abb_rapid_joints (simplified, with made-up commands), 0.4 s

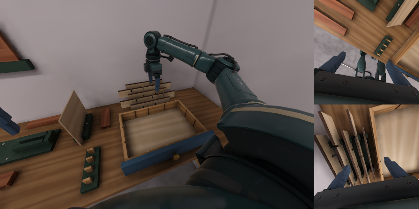R joints 95 56 -79 82 91 -106 134, 508 -362 172, 0 0 -100, -95 31 0, 92. L joints 120 40 -89 105 -62 103 -111, 387 149 271, 0 0 -100, 0 -100 0, 110. Torso joints 320. Base. Camera 96 -54 440, 61 -49 -62, -63 -78 0
T_ROB_R: MoveAbsJ [95.5,55.5,-78.8,81.5,90.8,-105.8,134.3], v10, fine, tool0;
T_ROB_R: g_MoveTo 92.2;
T_ROB_L: MoveAbsJ [120.4,40.0,-89.0,105.3,-61.5,103.1,-111.2], v10, fine, tool0;
T_ROB_L: g_MoveTo 110.0;
Set_torso [319.5];
Set_base [0.0,0.0,0.0];

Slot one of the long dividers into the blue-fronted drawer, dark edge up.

T_ROB_R: MoveAbsJ [92.0,50.9,-79.6,75.9,88.4,-101.7,132.8], v150, fine, tool0;
T_ROB_R: g_MoveTo 38.6;
Set_base [-0.1,0.1,0.0];
